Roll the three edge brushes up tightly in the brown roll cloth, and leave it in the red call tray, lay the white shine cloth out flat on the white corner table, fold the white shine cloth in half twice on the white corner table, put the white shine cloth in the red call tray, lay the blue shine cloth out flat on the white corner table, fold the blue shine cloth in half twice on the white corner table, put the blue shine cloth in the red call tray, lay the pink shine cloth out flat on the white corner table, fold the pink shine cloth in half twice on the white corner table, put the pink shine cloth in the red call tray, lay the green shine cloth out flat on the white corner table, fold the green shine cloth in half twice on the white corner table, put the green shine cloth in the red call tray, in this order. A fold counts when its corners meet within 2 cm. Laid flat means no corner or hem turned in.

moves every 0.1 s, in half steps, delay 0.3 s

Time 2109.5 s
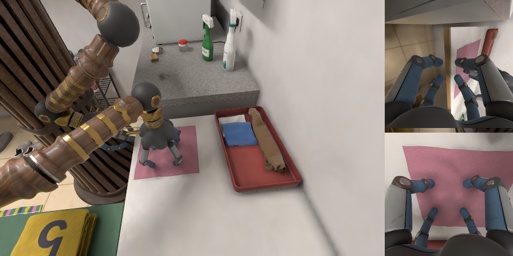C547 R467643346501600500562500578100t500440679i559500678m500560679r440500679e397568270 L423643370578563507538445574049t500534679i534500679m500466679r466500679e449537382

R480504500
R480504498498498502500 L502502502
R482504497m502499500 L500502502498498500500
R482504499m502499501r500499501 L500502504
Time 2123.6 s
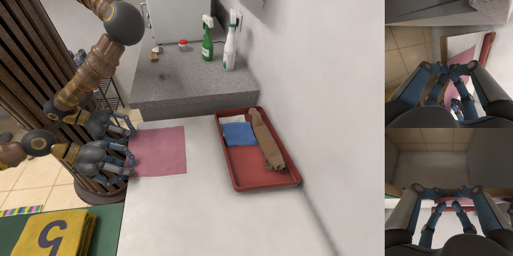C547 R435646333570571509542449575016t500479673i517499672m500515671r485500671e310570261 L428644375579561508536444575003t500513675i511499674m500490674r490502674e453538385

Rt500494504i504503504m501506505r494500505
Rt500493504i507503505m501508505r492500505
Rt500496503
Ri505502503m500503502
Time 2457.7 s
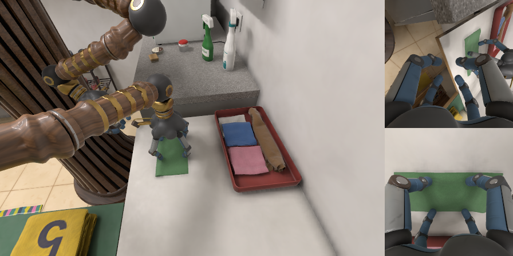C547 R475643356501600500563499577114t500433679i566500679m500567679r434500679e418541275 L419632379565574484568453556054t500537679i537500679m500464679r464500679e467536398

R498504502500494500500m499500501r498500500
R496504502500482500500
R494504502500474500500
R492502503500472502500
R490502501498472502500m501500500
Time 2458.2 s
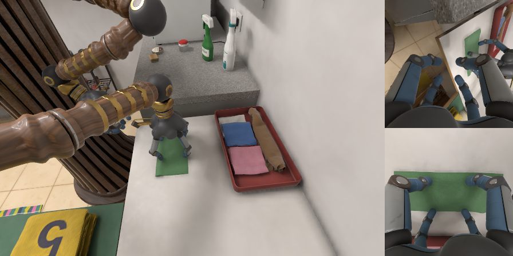C547 R475643356501600500559499581114t500433679i567501679m499567679r433499679e418541275 L419632379565574484568453556054t500537679i537500679m500464679r464500679e467536398

R490504503498470500500i501499500r500501500e504492502
R490504503500470500500m502500500e504490502
R490502501500472502500r501502500
R490502501500472502500
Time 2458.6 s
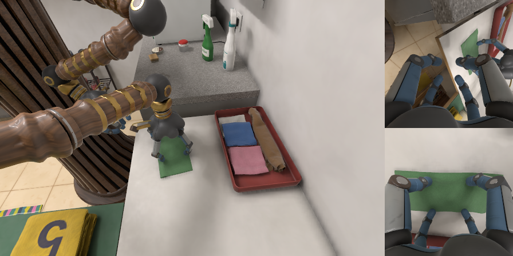C547 R474643357501600500540499592113t500433679i567501679m499567679r432499679e418539275 L419632379565574484568453556054t500537679i537500679m500464679r464500679e467536398

R490502503498470500500
R488502503498470500500
R488502503500472502500i500499500
R488502501500472500500m501501499r501500501
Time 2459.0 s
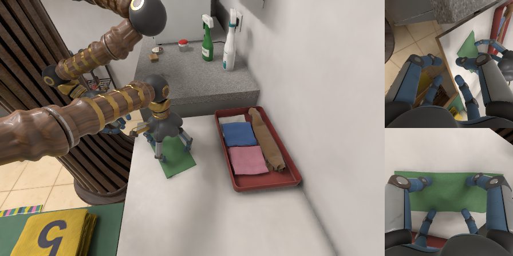C547 R472643356501600501519499598113t500433679i567500679m500567679r433501679e418537274 L419632379565574484568453556054t500537679i537500679m500464679r464500679e467536398

R488502501498472500500e504488502
R488502501498472500500
R488502503500470502500
R488502501500470502500i500500501
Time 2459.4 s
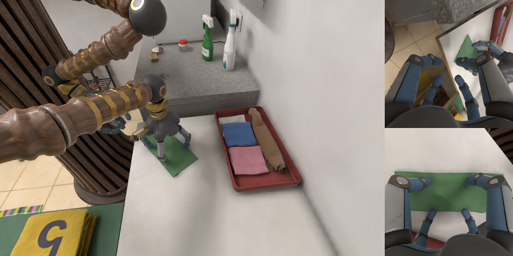C547 R470643356501600501498499600114t500433679i567500679m501567679r433500679e418535274 L419632379565574484568453556054t500537679i537500679m500464679r464500679e467536398

R488504501500472500500m499500501
R486502501500472500500
R486502501498472502500
R488504503498472502500m500499500e504492502
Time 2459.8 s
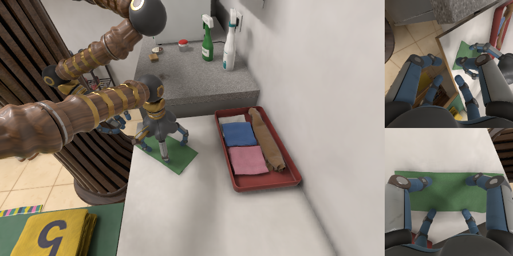C547 R468643356501600501477499597114t500433679i566500679m501567678r433500679e417533273 L419632379565574484568453556054t500537679i537500679m500464679r464500679e467536398

R488504503500470500500i502499500e504492504
R486504501500470500500r500501500e502492502
R486504499500472500500
R486504501500472500500r500501499
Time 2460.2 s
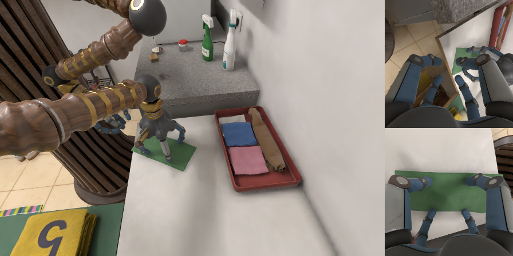C547 R465642357500600501456499590114t500433679i566500679m500567679r434500679e418531273 L419632379565574484568453556054t500537679i537500679m500464679r464500679e467536398

R486502501498472500500
R486502501498470500500m501500500
R488502501500470500500
R488502501500472500500
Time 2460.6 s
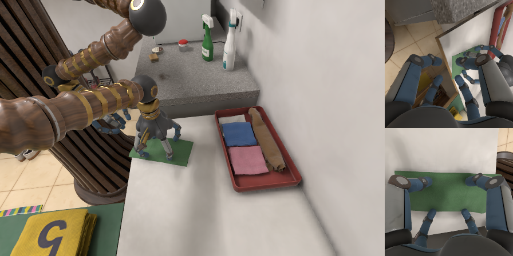C547 R463643356500600501439499579114t500433679i566500679m500567679r434500679e417529273 L419632379565574484568453556054t500537679i537500679m500464679r464500679e467536398

R486502501500472500500
R488502501500478500500e502492502
R492502501500490500500r499500500
Rr499500501
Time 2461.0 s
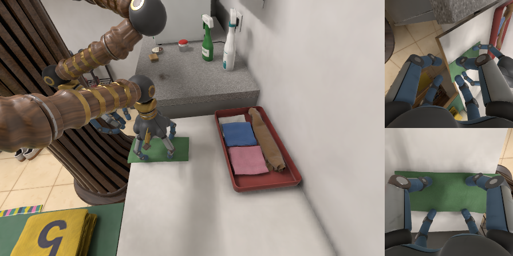C547 R460643356499600501423499564113t500433679i567500679m500566679r434500678e417527273 L419632379565574484568453556054t500537679i537500679m500464679r464500679e467536398

hold
Rr500500501
L500500496500500498500e493486491
Ri502500500 L501504484500500496500e482468473
L501508468500500494500e475470468
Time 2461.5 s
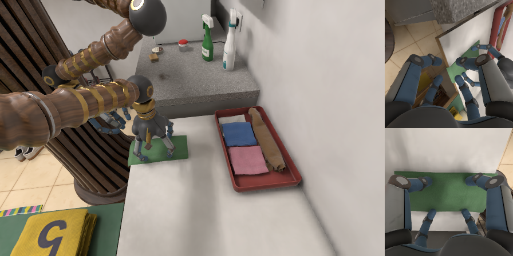C547 R460643356499600501420499560113t500433679i567500679m500566679r433500679e417526273 L419632379565574484568453556054t500537679i537500679m500464679r464500679e467536398

Rm500501500 L504510456497500492500e478484474
L504512452497500492500e478496478
Ri501500501 L506512447497500492500
L506514447497500490500
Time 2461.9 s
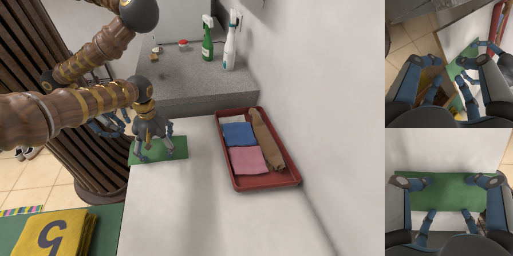C547 R460643356499600501420499560113t500433679i567500679m500567679r433500679e417526273 L420633372568571483566450556054t500537679i537500679m500464679r464500679e461532392

L504516452497500490500
L505516461498502494500
L504516474498502496500
L505518488t500499500i499500500m500501500r501500500
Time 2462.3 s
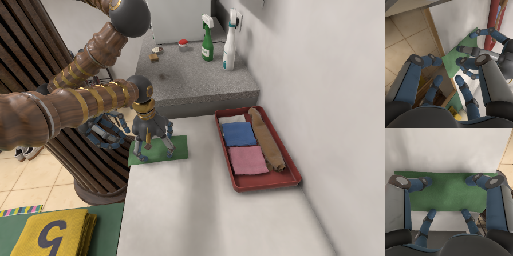C547 R460643356499600501420499560114t500433679i567500679m500567679r433500679e417526273 L422637361573566483562446557054t500537679i537500679m500464679r464500679e456534387

L504520498
L504522504e498508500
L506524504
Ri501501500 L506520504
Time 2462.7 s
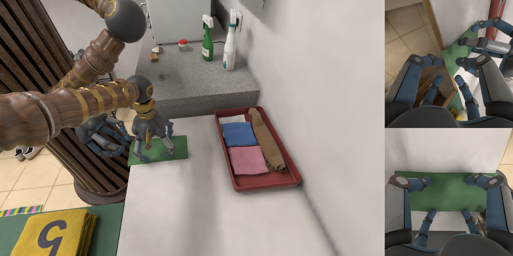C547 R460643356499600501420499560114t500433679i567500679m500567679r433500679e417526273 L423641357574564482561445557052t500536679i536500679m500464679r464500679e454536386

L506516504
L504510504
L500504504
Rr499499500
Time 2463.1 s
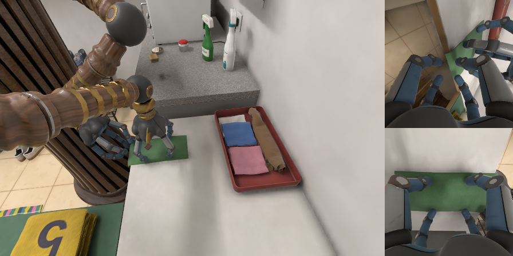C547 R460643356499600501420499560114t500433679i567500679m500567679r433500679e417526273 L425646357574564482561446557052t500536679i536500679m500464679r464500679e454539386

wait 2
L502502500i499500500
Rm499500500 L504504498
Ri500501500 L506504500
L510502499t500499500m500501500r501500500
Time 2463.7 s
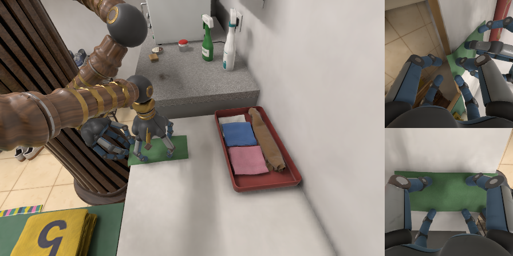C547 R460643356499600501420499560114t500433679i567500679m500567679r433500679e417526273 L425647357574564481561446557052t500536679i536500679m500464679r464500679e454539386

L512500501
L514498503
L512498505
L510498505t500498500i498500500m500502500r502500500
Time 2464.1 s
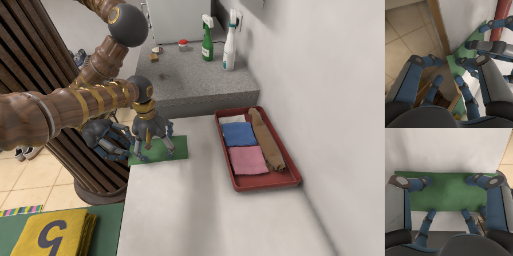C547 R460643356499600501420499560114t500433679i567500679m500567679r433500679e417526273 L427648356574564481561446557051t500535679i535500679m500465679r465500679e455539387

Rm501500500 L506496504t500497499i496500499m500504499r504500499
L500494504t500498500i498500500m500502500r502500500
Rr499500500 L498494506t500498499i497500499m500503499r503500499
Rm500499500r500501500 L496494506t500493497i490500496m500510496r510500496
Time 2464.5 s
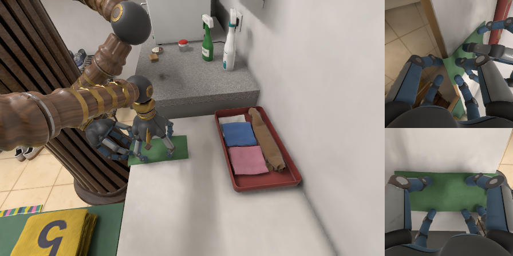C547 R460643356499600501420499560114t500433679i567500679m500567679r433500679e417526273 L430647357574564482561446557048t500534679i534500679m500466679r466500679e457538388

Ri501500500r500501500 L496496506t500496500i496500500m500504500r504500500e498492496
Ri500500501r500500501 L496496506e498496498
R496502502i500500501r500499500 L494496506t500499502i500500502m500500502r500500502
R494502502r500499500 L497496508t500497501i498500501m500503501r503500501
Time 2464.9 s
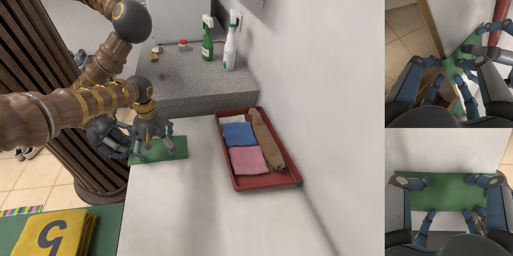C547 R460643356499600501420499560114t500433679i567500679m500567679r433500679e417526273 L430646358574565481562446557036t500529677i528500676m500473677r473500677e457537388

R494502502i500501500r500501500 L499494508t500496501i497500501
Ri501501500r500501500 L498494506t500495500i496500500m500504500r504500500
R496502502m500501500 L498496506t500495500i495500500m500505500r505500500
L498496506t500494500i495500500m500505500r505500500
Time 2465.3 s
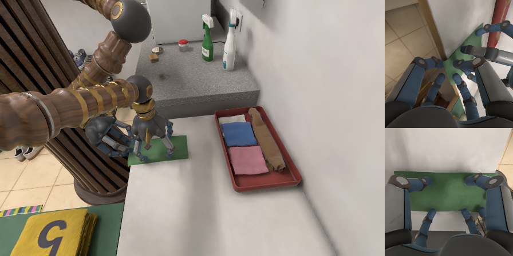C547 R459643356499600501420499560113t500433679i566499679m500566679r433499679e417526273 L429646359574565481562446557033t500526679i527500679m500474679r474500679e457537388

Ri501501500 L498494506i495500500m500505500r505500500
L499494508t500495500i495500500m500505500r505500500
Rr501501500 L497496508i495500500m500505500r505500500
L496498506t500496498i495500498m500505498r505500498
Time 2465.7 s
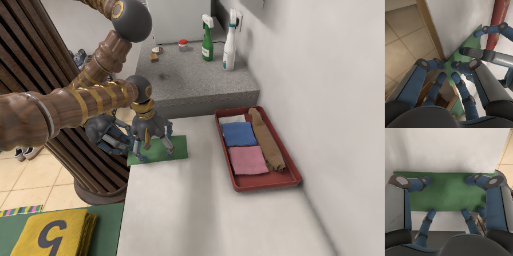C547 R459643356499600501420499560113t500433679i566500679m500567679r433500679e417526273 L429645360574565481562446557021t500520679i522500679m500479679r479500679e457536388

L496498506t500490494i486500492m500514492r514500492
Ri501501500 L496498506t500483490i477500485m500523485r523500485
L496500506t500481489i474501483m500525483r525500483
Lt500483490
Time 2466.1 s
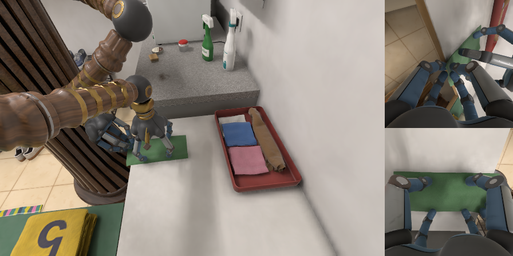C547 R459643356499600501420499560114t500433679i566500679m500567679r433500679e417526273 L429644361574564481562446557010t500515678i516500678m500485678r485500678e457536389

Ri501500500r500501501 Lm498522485r522498485
hold
Ri501499500
hold
